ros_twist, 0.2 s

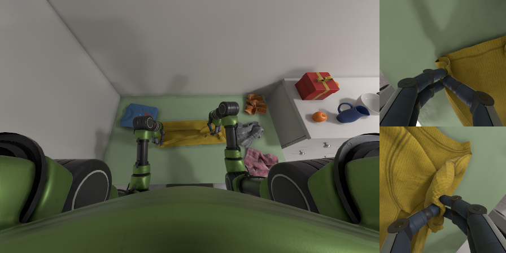R 411 -147 859, -35 0 -93, -77 -56 29, 0, tips 0 -11 144, 12 3 146, -12 3 146. L 354 190 830, -35 0 -94, 83 -46 -31, 0, tips 0 9 145, 12 -4 146, -12 -3 147. Base. Head 0 64. Camera 94 0 1603, 43 0 -90, 0 -100 0

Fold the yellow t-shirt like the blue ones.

right_twist: {linear: {x: 0.049, y: 0.001, z: -0.060}, angular: {x: -0.04, y: 0.10, z: -0.03}}
right_gripper: {position: 0.000}
right_thumb: {thumb_x: 0.000, thumb_y: 0.000, thumb_z: 0.000}
right_index: {index_x: 0.000, index_y: 0.000, index_z: 0.000}
right_middle: {middle_x: 0.000, middle_y: 0.000, middle_z: 0.000}
left_twist: {linear: {x: 0.027, y: 0.004, z: -0.026}, angular: {x: 0.00, y: 0.15, z: 0.00}}
left_gripper: {position: 0.000}
left_thumb: {thumb_x: 0.000, thumb_y: 0.000, thumb_z: 0.000}
left_index: {index_x: 0.000, index_y: 0.000, index_z: 0.000}
left_middle: {middle_x: 0.000, middle_y: 0.000, middle_z: 0.000}
cmd_vel: {linear: {x: 0.000, y: 0.000}, angular: {z: 0.00}}
head: {pan: 0.00, tilt: 0.00}
